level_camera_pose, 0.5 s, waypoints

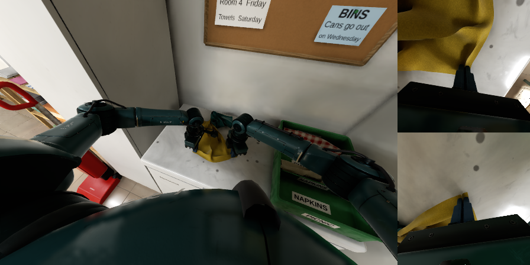R 165 567 356, 1 100 0, 17 0 -98, 2. L -16 567 385, 0 100 -1, -40 -1 -92, 2. Base. Camera 580, 0 75 66, 100 0 0
R541642339501600500517500402002 L496642346500600499460499408002 B500500500

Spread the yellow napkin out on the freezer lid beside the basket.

R546633339501600500501500400005 L499634349500600499462499408005
